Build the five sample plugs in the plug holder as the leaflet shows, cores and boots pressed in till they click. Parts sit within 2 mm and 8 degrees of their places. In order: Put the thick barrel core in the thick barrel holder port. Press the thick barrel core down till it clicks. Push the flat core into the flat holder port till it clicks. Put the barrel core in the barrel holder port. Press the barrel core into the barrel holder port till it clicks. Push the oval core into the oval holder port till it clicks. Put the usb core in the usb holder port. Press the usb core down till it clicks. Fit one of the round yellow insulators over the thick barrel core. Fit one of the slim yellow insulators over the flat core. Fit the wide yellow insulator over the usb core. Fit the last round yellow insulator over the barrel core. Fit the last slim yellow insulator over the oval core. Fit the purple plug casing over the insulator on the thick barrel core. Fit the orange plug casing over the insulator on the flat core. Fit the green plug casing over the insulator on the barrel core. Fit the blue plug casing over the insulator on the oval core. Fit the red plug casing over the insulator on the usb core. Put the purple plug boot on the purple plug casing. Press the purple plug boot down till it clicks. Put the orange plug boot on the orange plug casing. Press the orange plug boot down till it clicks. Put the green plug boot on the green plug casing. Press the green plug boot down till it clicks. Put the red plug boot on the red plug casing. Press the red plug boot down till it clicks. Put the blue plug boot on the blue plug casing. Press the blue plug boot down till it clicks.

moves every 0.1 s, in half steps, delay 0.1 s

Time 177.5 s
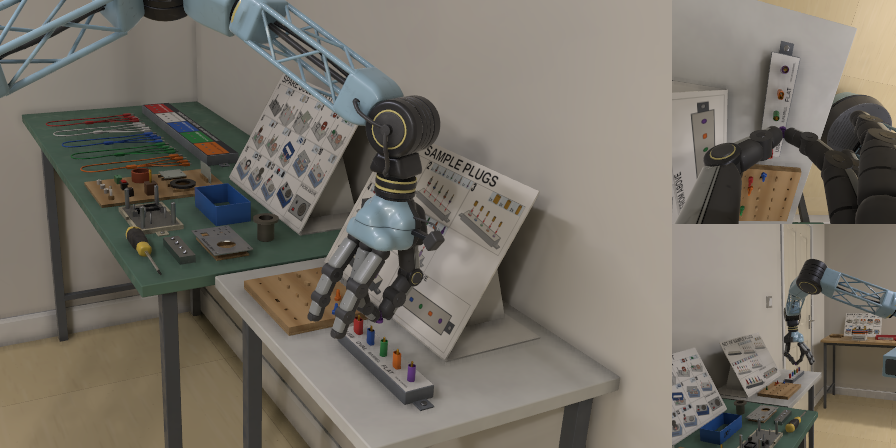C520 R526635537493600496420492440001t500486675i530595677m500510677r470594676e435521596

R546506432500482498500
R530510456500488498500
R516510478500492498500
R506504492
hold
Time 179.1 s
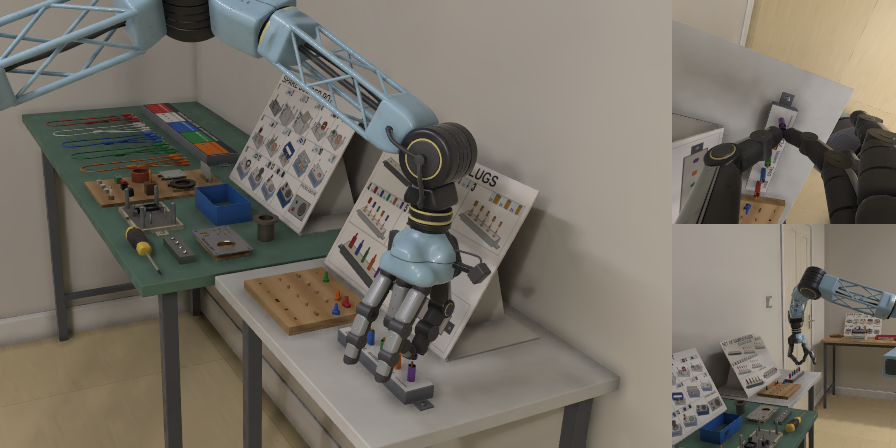C520 R536640522495600495428493431001t500486675i530595677m500510677r470594676e448527582

R500508500
R500508500
R500510498
R500506500
hold
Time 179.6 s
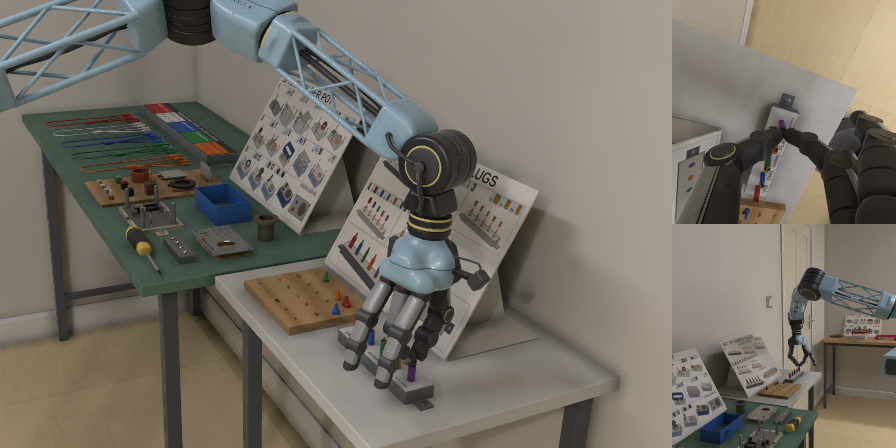C520 R536643522495600495428493431001t500486675i530595677m500510677r470594676e449528582

hold
Rt500506498m500490496
Rt500502499m500496498
Rt500499500m500501500
hold
Rt500499500m500501500
Rt500499500
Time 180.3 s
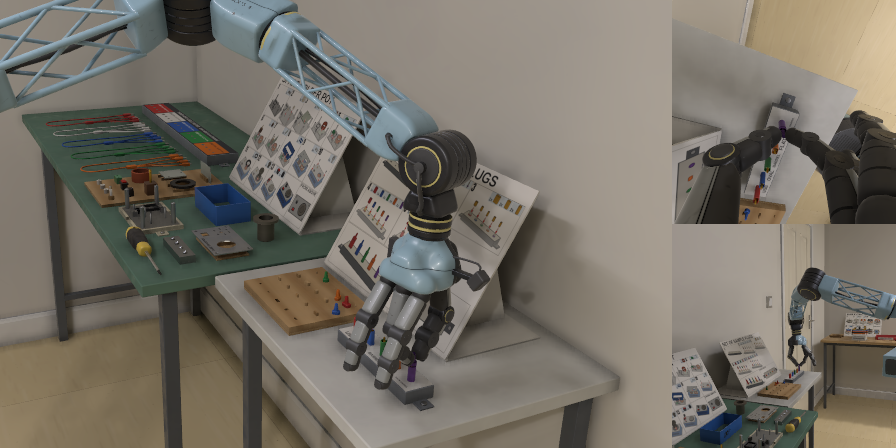C520 R536643522495600495428493431004t500484675i530595677m500512678r470594676e449528582

Rt500497500m500502500
R500500500500500502500t500496500m500503500
hold
Rt500498500i500514493m500504500r500514493
Ri500520488r500517491
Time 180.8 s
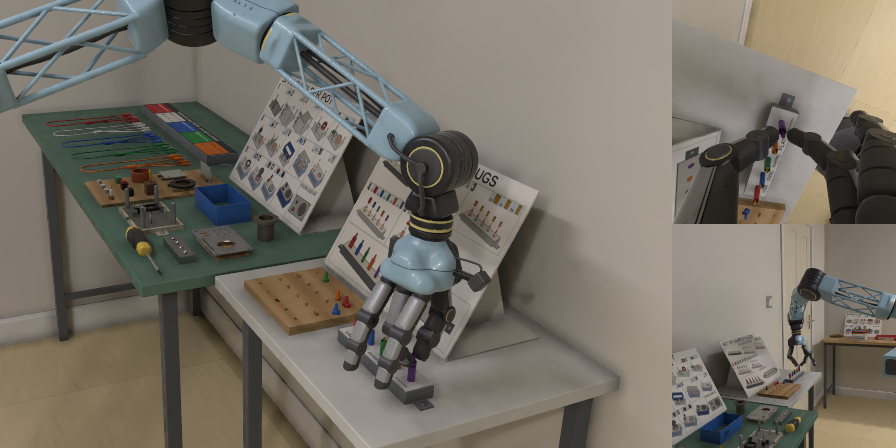C520 R536643522494600495429492431010t500481675i530595677m500514678r470594676e449529582

Ri500521487r500517490
Ri500517488r500516489
R498494498502500498500i500512491m500501500r500514490
R496486496504500494500i500507494r500511492
R492480492510500486500i500504496r500506495e488460492
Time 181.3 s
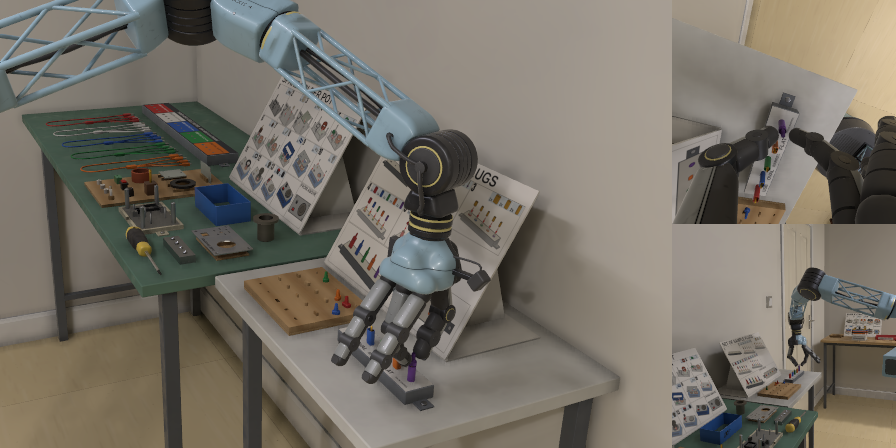C520 R536642522495600496428493430013t500481675i530622660m500517678r470621661e449528582

R486480486516500482500e486444480
R482486482518500482500i500504496r500501499e488444472
R480492482514500486500r500503497
R488500488508502492500i500505496
R496504496i500505496r500503497
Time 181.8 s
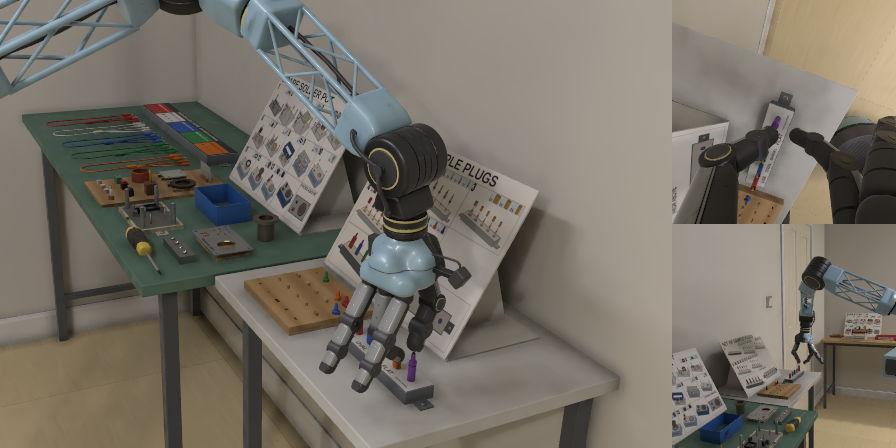C520 R532638518509599508429512431014t500481675i530622660m500517678r470623659e446515576

R500508500r500503497
R500510502i500501499
R500512502
R500516502t500499501
R500522502
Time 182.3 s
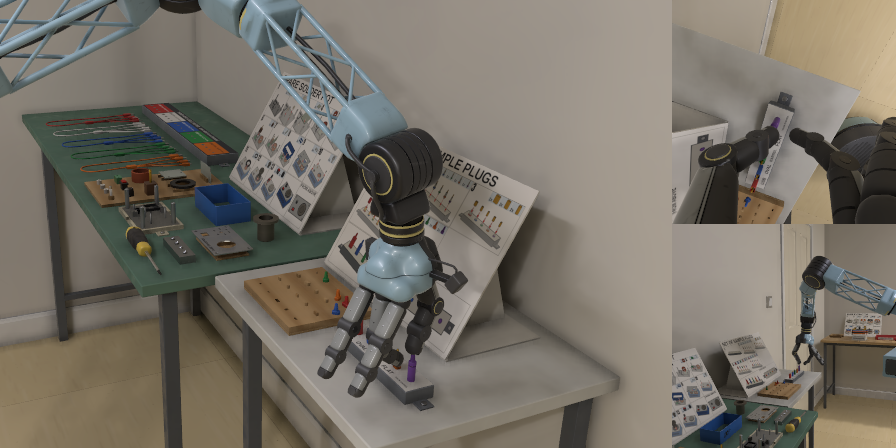C520 R532640519509599509428513431012t500482674i530624658m500517678r470622659e446516576

R498526502
hold
Rt500496503
R496518498t500495504
R496510498t500494504
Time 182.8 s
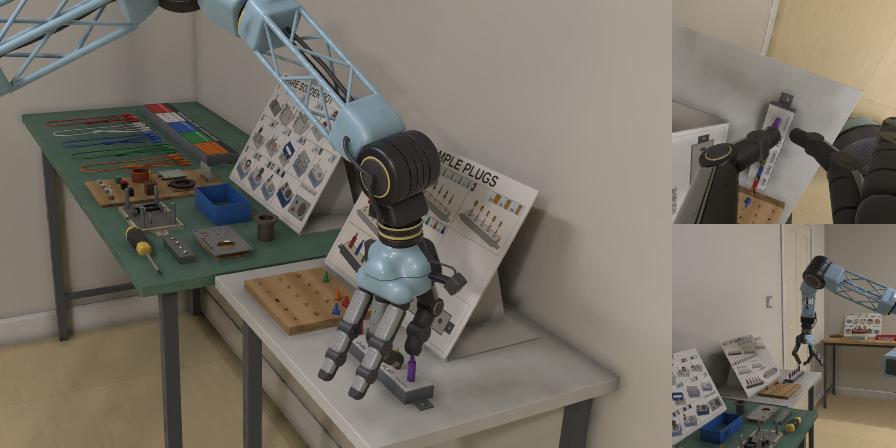C520 R532640519510599509429514431011t500483674i530624658m500517678r470622659e446515575

R496502498t500494504
R498496498
R498490498
R500484500
R500476500t500500499
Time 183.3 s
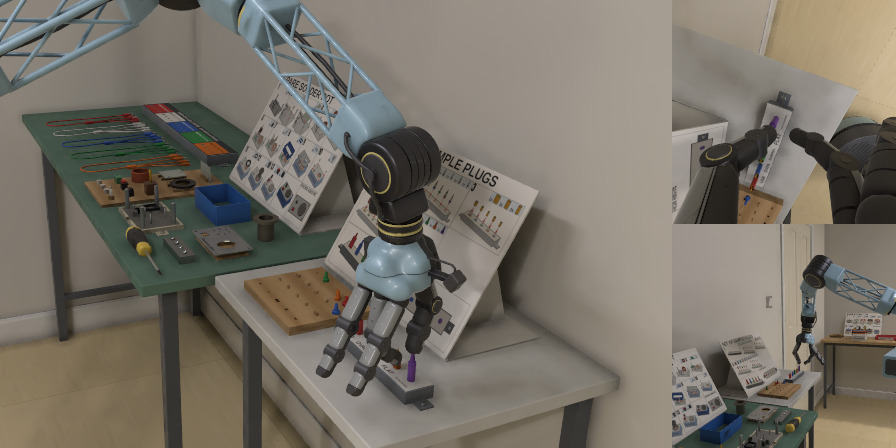C520 R532639518509599509428512431016t500478678i530624658m500517678r470622659e446515575

R500472500t500502498
R500482500t500503498e496494504
R500494500e500502504
Re502504502
hold
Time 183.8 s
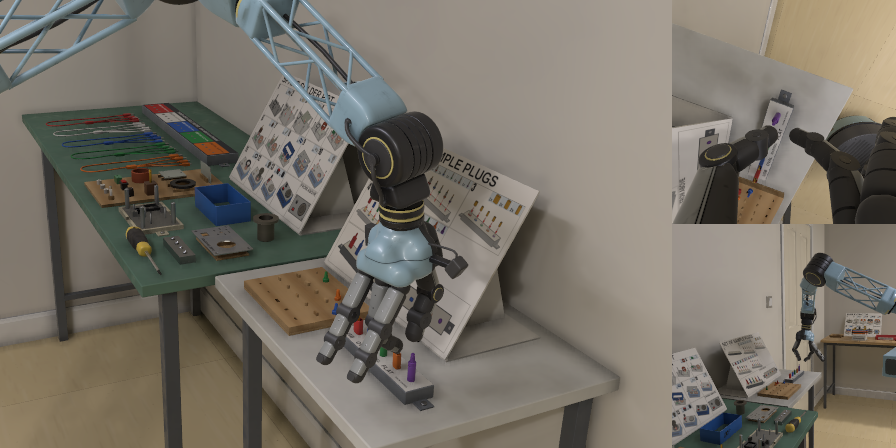C520 R532635518509599508428512431014t500480676i530624658m500517678r470622659e444513576

hold
hold
R496500510500502500500
R492500522500508500500
R488498540498514502500
R484500556496520504500
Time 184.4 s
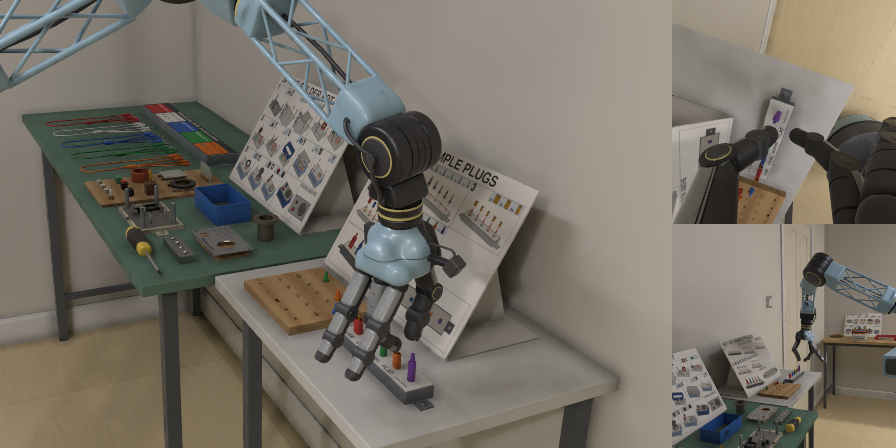C520 R531635521509599508426512434014t500480676i530624658m500517678r470622659e442512579

R476500576496528506500e460512570
R470500594496534506500e452516580
R468500610496536508500e444516584
R466500618496538508500e440518582
R464500620496540508500e438522580
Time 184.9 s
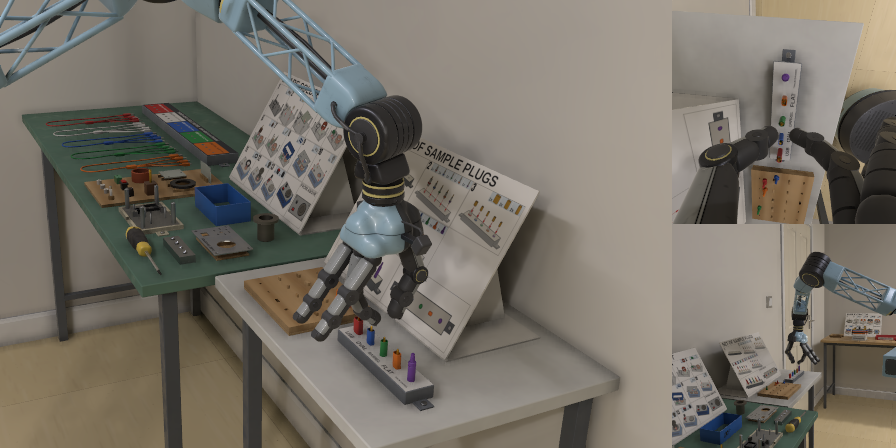C520 R524634541506600503412507454014t500480676i530624658m500517678r470622659e433515594

R462500620496542508500e440524574
R464500620498542510500e442524566
R466502620500542510500e448524556
R464504618500538508500e450524550
R466508612500534508500e454522544
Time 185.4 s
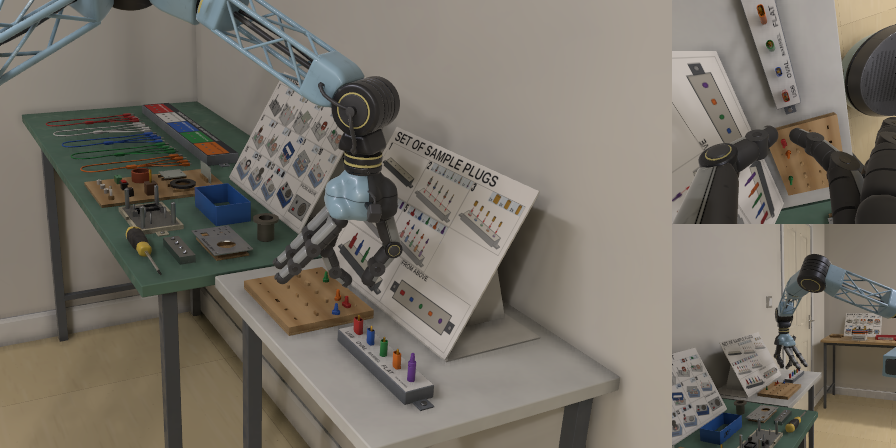C520 R515635572499600500401499489014t500480676i530623658m500517678r470622659e417520613

R472528588500530508500e474530532
R484548558502526506500e494536520
R494550526502518504500
R498536506502512502500
R500518500
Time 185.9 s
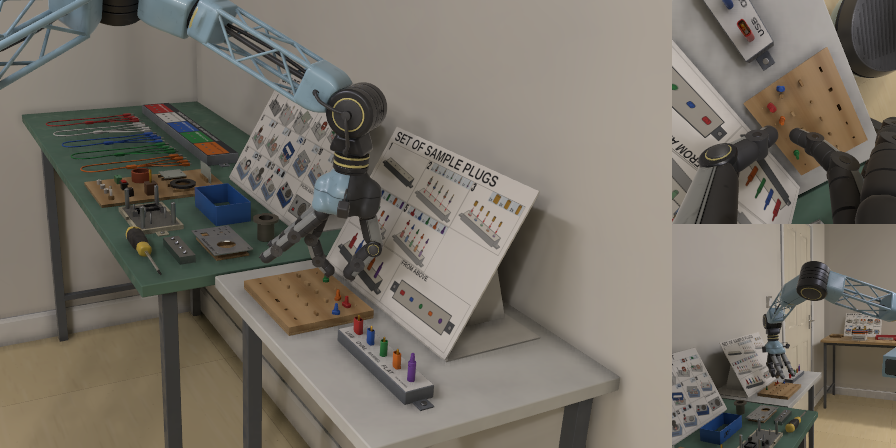C520 R509642591493600500401493514014t500480676i530623658m500517678r470622659e411528621

R500508498
hold
hold
hold
hold
R500508498500498500500
